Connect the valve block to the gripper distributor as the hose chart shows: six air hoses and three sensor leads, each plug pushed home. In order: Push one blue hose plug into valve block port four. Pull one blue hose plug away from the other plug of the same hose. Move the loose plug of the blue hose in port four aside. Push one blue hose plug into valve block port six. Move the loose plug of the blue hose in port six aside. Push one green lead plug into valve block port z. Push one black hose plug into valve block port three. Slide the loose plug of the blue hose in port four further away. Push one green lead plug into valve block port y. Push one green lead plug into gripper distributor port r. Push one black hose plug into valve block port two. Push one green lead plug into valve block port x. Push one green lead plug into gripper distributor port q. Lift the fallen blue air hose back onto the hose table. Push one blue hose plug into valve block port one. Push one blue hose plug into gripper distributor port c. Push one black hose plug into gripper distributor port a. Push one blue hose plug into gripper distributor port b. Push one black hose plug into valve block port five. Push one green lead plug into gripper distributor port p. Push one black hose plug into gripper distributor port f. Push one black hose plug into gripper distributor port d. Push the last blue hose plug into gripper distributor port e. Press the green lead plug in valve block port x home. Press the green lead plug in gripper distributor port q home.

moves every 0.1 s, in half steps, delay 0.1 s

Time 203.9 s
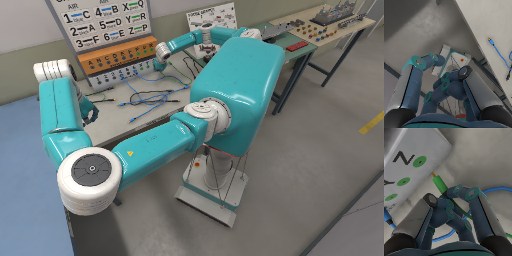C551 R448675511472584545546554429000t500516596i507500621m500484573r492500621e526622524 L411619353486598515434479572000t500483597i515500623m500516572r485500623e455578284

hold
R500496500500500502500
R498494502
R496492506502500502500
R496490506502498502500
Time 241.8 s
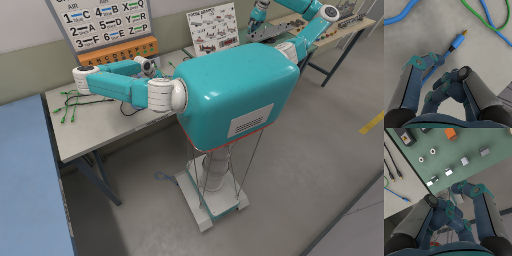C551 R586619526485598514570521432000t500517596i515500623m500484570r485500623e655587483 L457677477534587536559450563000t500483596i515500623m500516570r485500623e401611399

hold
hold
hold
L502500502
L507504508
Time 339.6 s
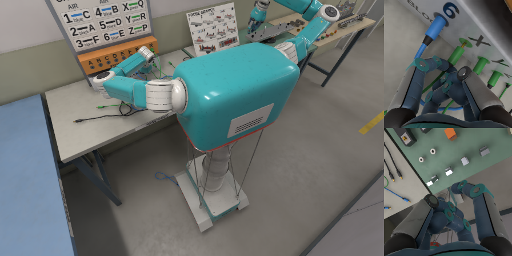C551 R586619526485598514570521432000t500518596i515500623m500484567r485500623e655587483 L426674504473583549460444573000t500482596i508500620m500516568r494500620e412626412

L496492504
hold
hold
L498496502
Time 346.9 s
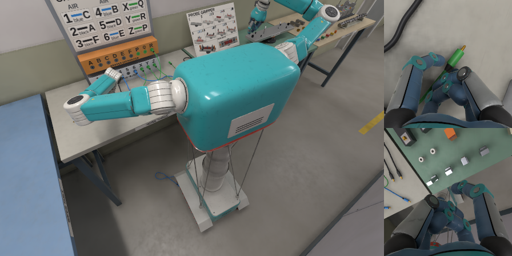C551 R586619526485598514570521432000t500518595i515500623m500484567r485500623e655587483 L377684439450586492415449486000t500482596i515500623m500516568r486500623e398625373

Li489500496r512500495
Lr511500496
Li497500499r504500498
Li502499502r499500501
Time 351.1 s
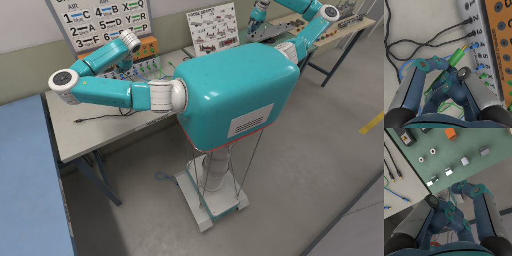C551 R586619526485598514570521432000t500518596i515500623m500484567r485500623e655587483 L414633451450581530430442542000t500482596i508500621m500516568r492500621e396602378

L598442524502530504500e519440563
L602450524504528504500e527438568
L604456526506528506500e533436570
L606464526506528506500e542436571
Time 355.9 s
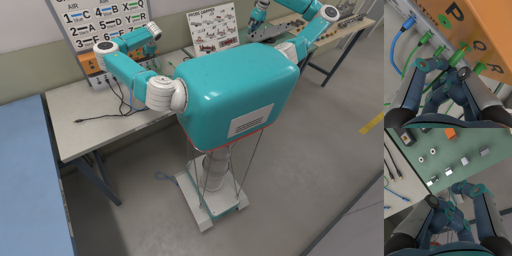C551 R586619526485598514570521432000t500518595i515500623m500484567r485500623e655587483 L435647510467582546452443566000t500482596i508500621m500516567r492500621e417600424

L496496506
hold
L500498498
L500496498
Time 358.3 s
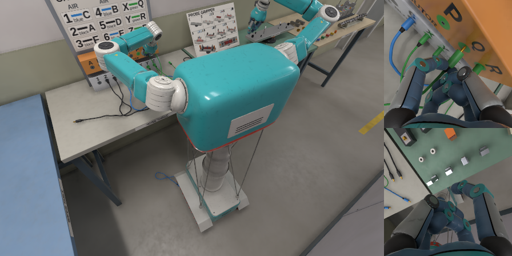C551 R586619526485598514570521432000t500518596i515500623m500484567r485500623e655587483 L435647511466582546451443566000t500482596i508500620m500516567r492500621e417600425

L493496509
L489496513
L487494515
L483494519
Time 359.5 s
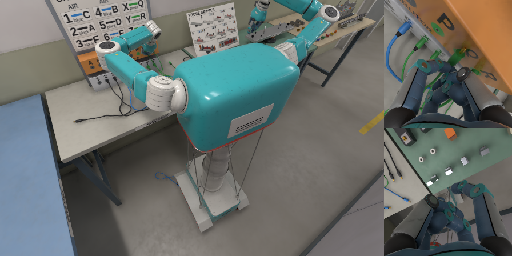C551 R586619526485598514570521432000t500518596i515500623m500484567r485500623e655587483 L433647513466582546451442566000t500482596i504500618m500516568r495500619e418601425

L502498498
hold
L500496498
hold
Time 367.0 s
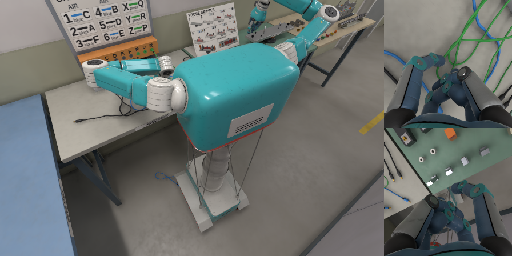C551 R586619526485598514570521432000t500518595i515500623m500484567r485500623e655587483 L455668464473586544455448573000t500482596i515500623m500516567r485500623e406611410

L498526504494500496500
L498528504494500494500
L496528504494500494500
L496526504494500496500
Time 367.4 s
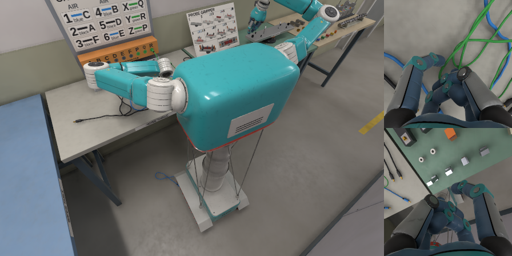C551 R586619526485598514570521432000t500518596i515500623m500484567r485500623e655587483 L455674465476589539453454575000t500482596i515500623m500516567r485500623e406613409

L498518504496500498500
L498510502498500498500
L498504500
hold
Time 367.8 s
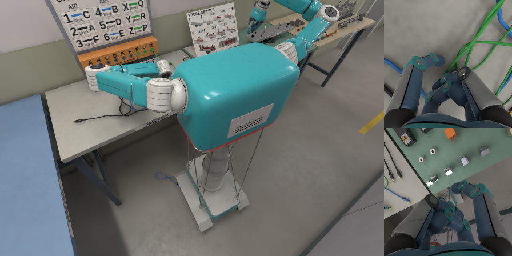C551 R586619526485598514570521432000t500518595i515500623m500484567r485500623e655587483 L454679466478590536452457577000t500482596i515500623m500516567r485500623e407615409

hold
hold
Li487500494r513500494
Li485500492r515500492
Li486500491r514500491
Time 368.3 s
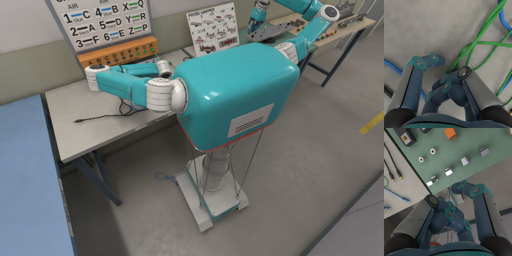C551 R586619526485598514570521432000t500518596i515500623m500484567r485500623e655587483 L454679466478590536452457577000t500482596i512500622m500516567r488500622e407616409

Li487500492r513500491
hold
Li488500493
hold
Li488500492
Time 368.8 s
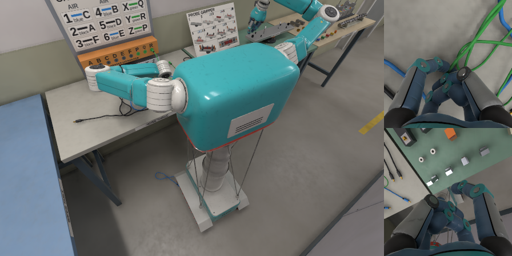C551 R586619526485598514570521432000t500518595i515500623m500484567r485500623e655587483 L454679466478590536452457577000t500482596i506500618m500516567r494500619e407616409

hold
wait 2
L498488500498500500500
L496476504498500498500
L491460509496500498500
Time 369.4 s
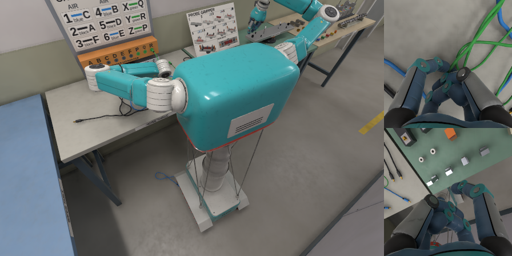C551 R586619526485598514570521432000t500518596i515500623m500484567r485500623e655587483 L453677467478591536452458577000t500482596i506500618m500516567r494500619e406614409

L485446509494500496500
L481438514494500496500
L477438516496500498500e494452494
L475438518496500498500
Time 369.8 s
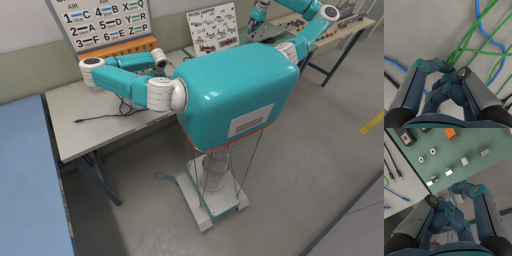C551 R586619526485598514570521432000t500518595i515500623m500484567r485500623e655587483 L450667469480593532451462579000t500482596i505500618m500516567r496500618e405608408

L473440518496500498500
L471442518498500498500
L473446516498500498500
L481458514
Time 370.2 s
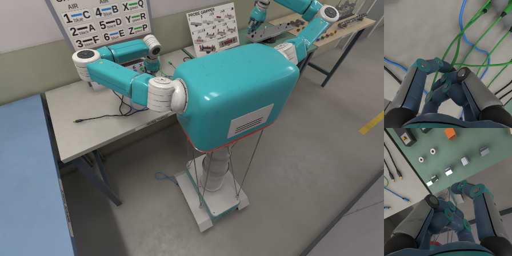C551 R586619526485598514570521432000t500518596i515500623m500484567r485500623e655588483 L443653474482594530450465580000t500482596i505500618m500516567r496500618e404598406

L487472509
L494484504
hold
L502498498500500500500
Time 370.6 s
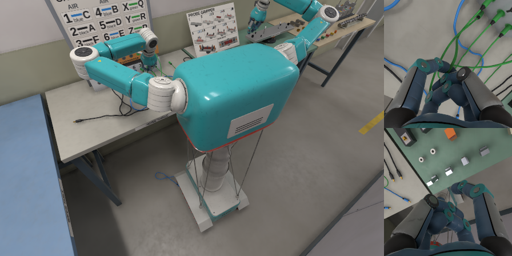C551 R586619526485598514570521432000t500518596i515500623m500484567r485500623e655588483 L441649475482594529450465580000t500482596i505500618m500516567r496500618e404596406

hold
hold
hold
L500500500
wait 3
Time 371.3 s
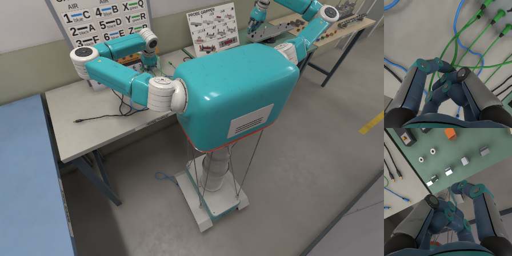C551 R586619526485598514570521432000t500518596i515500623m500484567r485500623e655588483 L441650475482594529450466580000t500482596i505500618m500516567r496500618e404596406

L498490504498500500500
L495480510498500498500
L489466519498500496500
L486456527496500496500
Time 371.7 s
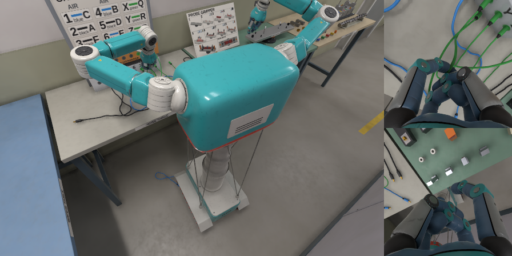C551 R586619526485598514570521432000t500518595i515500623m500484567r485500623e655588483 L440646478483595528450468580000t500482596i505500618m500516567r496500618e405595407

L485450533494500498500
L485452533494500498500
L483454533496500496500
L482458531496500496500
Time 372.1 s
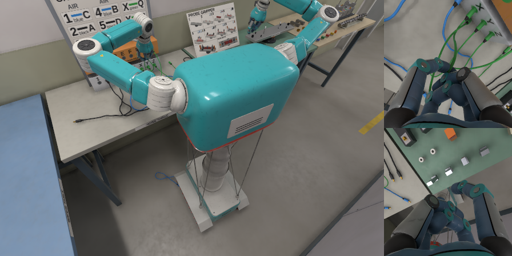C551 R586619526485598514570521432000t500518595i515500623m500484567r485500623e655588483 L436636485485596523449472581000t500482596i505500618m500516567r496500618e408591411

L488466525
L491476517
L497486508500500500500
Rm500500508
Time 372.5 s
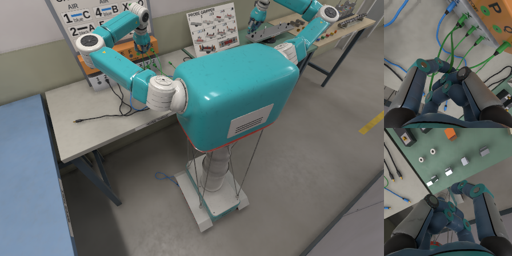C551 R586620526485598514570521432000t500518596i515500623m500484567r485500623e655588483 L434632489486597522449474582000t500482596i504500618m500516567r496500618e410589414

hold
hold
L500494496
L500490498
L502486498
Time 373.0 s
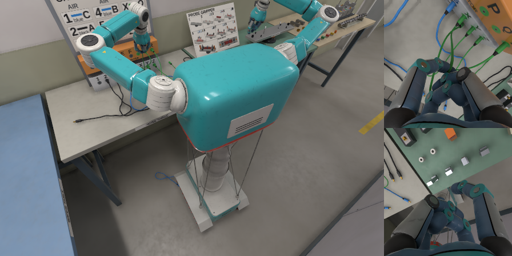C551 R586619526485598514570521432000t500518595i515500623m500484567r485500623e655588483 L434631489486597522449474582000t500482596i504500618m500516567r496500618e410589414

L502486498
L502484498
L500482498
L502482498
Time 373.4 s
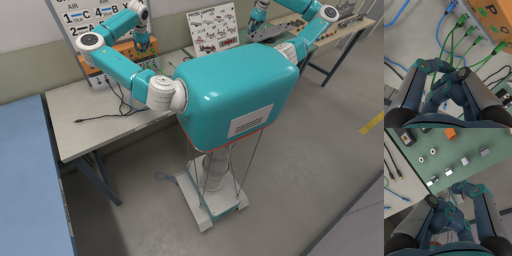C551 R586619526485598514570521432000t500518596i515500623m500484567r485500623e655588483 L434629489486597522449474582000t500482596i505500618m500516567r496500618e410588414

L502482498
L502498498
hold
hold
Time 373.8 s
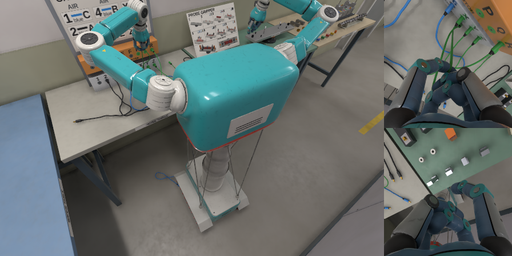C551 R586619526485598514570521432000t500518595i515500623m500484567r485500623e655588483 L434629489486597522449474582000t500482596i505500618m500516567r496500618e410588414

hold
hold
hold
L508502493
L513512489502504502500
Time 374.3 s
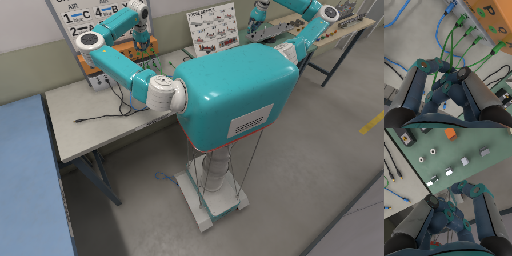C551 R586619526485598514570521432000t500518596i515500623m500484567r485500623e655588483 L434629489486597522449474582000t500482596i505500618m500516567r496500618e410588414

L523524482504510502500
L529534480504512502500
L534540479504512502500
L538540479504514504500i489500493
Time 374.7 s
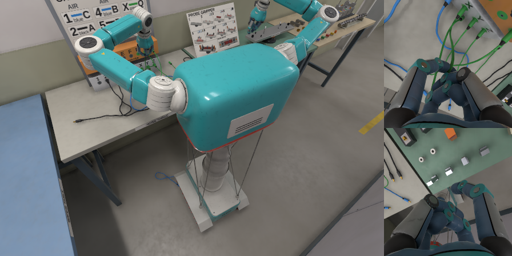C551 R586619526485598514570521432000t500518595i515500623m500484567r485500623e655588483 L440636486487596526456471585000t500482595i504500618m500516567r496500618e408591412

L541540481506514504500
L541538481506514502500
L539540483504514502500
L537540485504516502500
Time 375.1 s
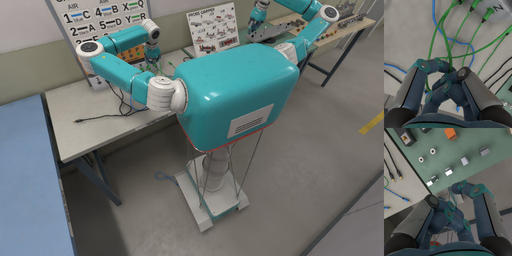C551 R586619526485598514570521432000t500518595i515500623m500484567r485500623e655588483 L449646482487594531466466588000t500482596i504500618m500516567r496500618e408596412

L535544485506518500500
L531546488506520500500
L530546494504520502500
L530546502504520502500
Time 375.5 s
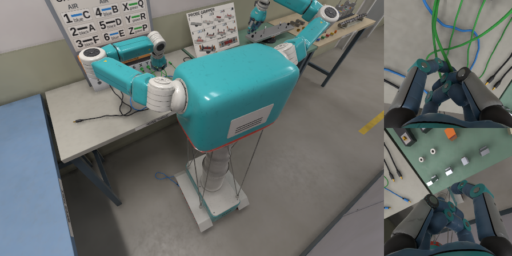C551 R586619526485598514570521432000t500518596i515500623m500484567r485500623e655588483 L456656480492593536479463591000t500482596i504500618m500516567r496500618e408602413

L533544509506520502500
L531540512506518500500
L525528510504514500500
L517518507502508500500
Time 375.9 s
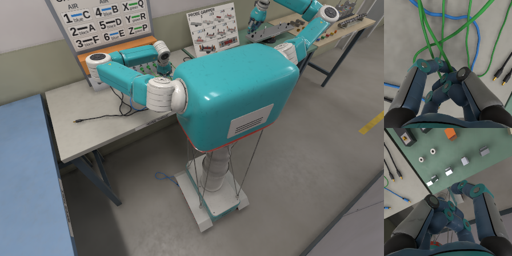C551 R586619526485598514570521432000t500518595i515500623m500484567r485500623e655588483 L462664483496592540491460591000t500482596i504500618m500516567r496500618e410607415

L508508503
hold
hold
hold
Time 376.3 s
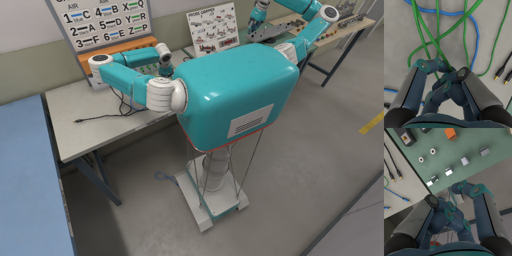C551 R586619526485598514570521432000t500518596i515500623m500484567r485500623e655588483 L464666484497591540493459591000t500482596i504500618m500516567r496500618e411609416

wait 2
Li511500503r489500504
hold
Li511500503r489500503
Li512500504r489500503
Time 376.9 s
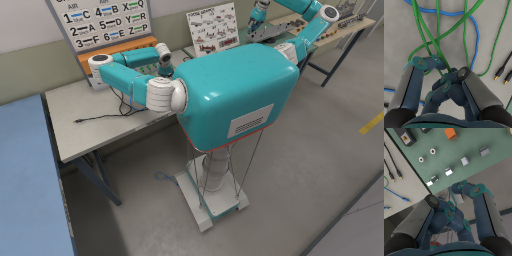C551 R586619526485598514570521432000t500518595i515500623m500484567r485500623e655588483 L464666484497591540493459591000t500482596i513500621m500516567r487500621e411609416

Li510500502r490500502
Li507500502
Lm500500508
hold
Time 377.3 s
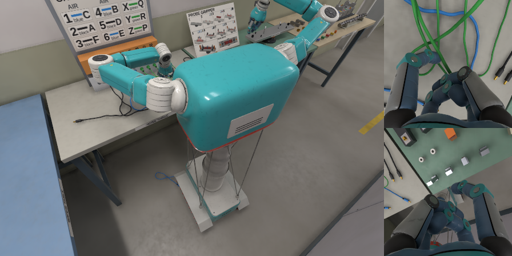C551 R586619526485598514570521432000t500518595i515500623m500484567r485500623e655588483 L463666484497591540493459591000t500482596i522500623m500516567r478500623e411609416

hold
L502486496502498500500
L501474492502494502500
L501460484504488502500e498476498
L502452474506482502500e491468493
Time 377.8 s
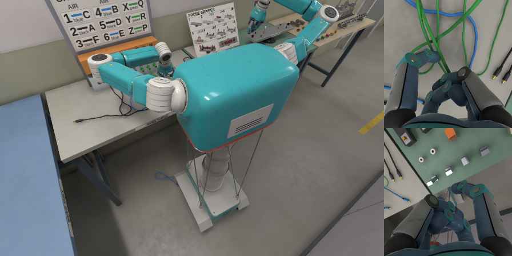C551 R586619526485598514570521432000t500518595i515500623m500484567r485500623e655587483 L464663482495591541490458590000t500482596i523500623m500516567r477500623e410607416

L497458458510476501500
L490474447510472501500
L491486463506480502500
hold
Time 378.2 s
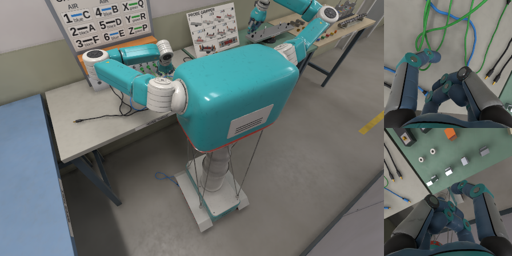C551 R586619526485598514570521432000t500518595i515500623m500484567r485500623e655588483 L462656475488588546476452585000t500482596i523500623m500516567r477500623e408603413

L502500498
hold
hold
L494498472504488502500
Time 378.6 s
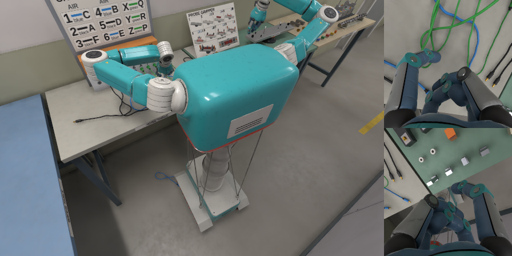C551 R586619526485598514570521432000t500518596i515500623m500484567r485500623e655588483 L462656473486588546474452584000t500482595i523500623m500516567r477500623e408603413

L488498451508476503500
L488496455508476503500
L492496469504482502500
L497498484
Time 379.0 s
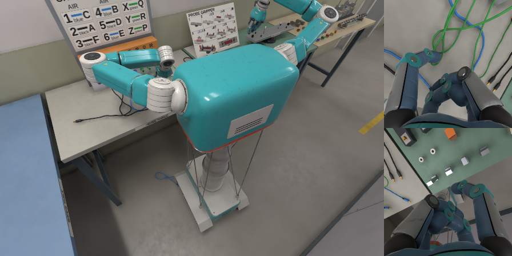C551 R586619526485598514570521432000t500518595i515500623m500484567r485500623e655588483 L460656466478585548464448577000t500482596i523500623m500516567r477500623e407604411

hold
hold
L500496498502500500500i492500500r508500500
hold
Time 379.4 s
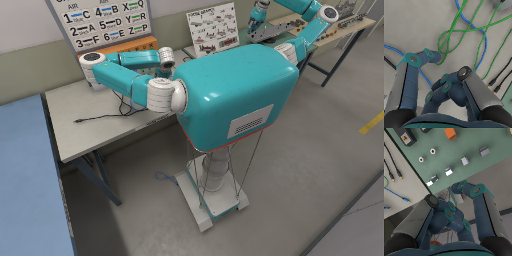C551 R586619526485598514570521432000t500518596i515500623m500484567r485500623e655588483 L459656464476585547461447575000t500482595i522500624m500516567r478500623e406605410

L500498500
hold
hold
hold
hold
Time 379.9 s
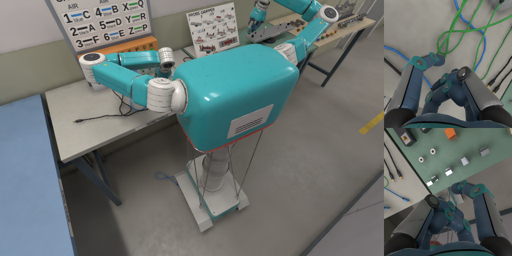C551 R586619526485598514570521432000t500518595i515500623m500484567r485500623e655588483 L459656464476585548461447575000t500482596i515500623m500516567r485500623e406605410

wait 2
L508504495500496502500
L515514493498492502500
L523524492498486500500
L529530492500480500500
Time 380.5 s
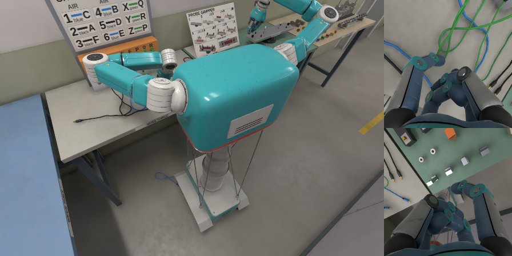C551 R586619526485598514570521432000t500518596i515500623m500484567r485500623e655588483 L461658463474585546458447574000t500482595i515500623m500516567r485500623e408606413

L533534489500480502500e538532545
L533532489500480502500e540518545
L527524490500484500500e533506536
L517516493500488500500e524502524
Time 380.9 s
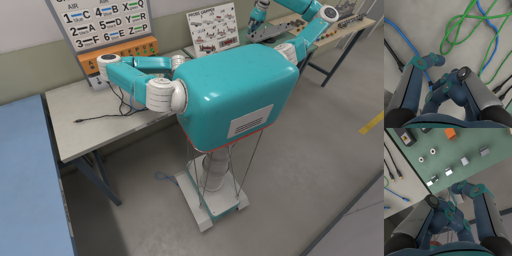C551 R586619526485598514570521432000t500518595i515500623m500484567r485500623e655588483 L468666461467585542448447567000t500482596i515500623m500516567r485500623e416612422

L510508495e513500513
hold
hold
hold
L496498506498502498500
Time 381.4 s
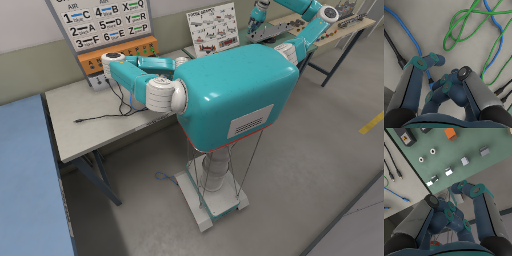C551 R586619526485598514570521432000t500518596i515500623m500484567r485500623e655588483 L470668461465585540446447565000t500482596i515500623m500516567r485500623e419612426

L493500513496502496500
L488502521494504494500
L484504527491506493500
L484508529491506493500
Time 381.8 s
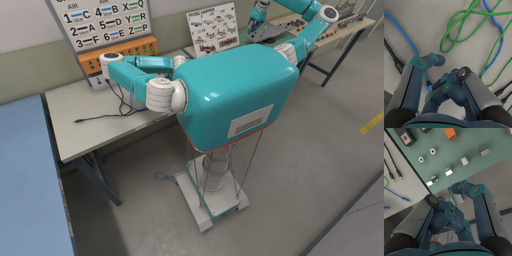C551 R586619526485598514570521432000t500518595i515500623m500484567r485500623e655588483 L468668464469587538446451568000t500482596i515500623m500516567r485500623e416611423

L486516527493506492500
L491526517494506494500
L493532509496506496500
L496534504498504496500
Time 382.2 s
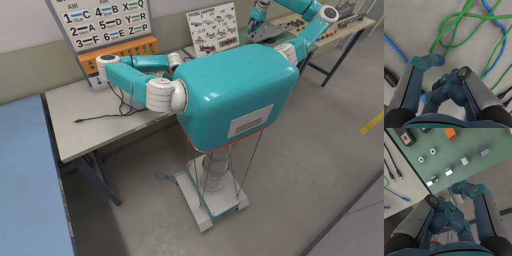C551 R586619526485598514570521432000t500518595i515500623m500484567r485500623e655588483 L465672469474590534446457573000t500482596i515500623m500516567r485500623e415613421

L498534502498502498500
L500534500
L498532500500502500500
L500526500
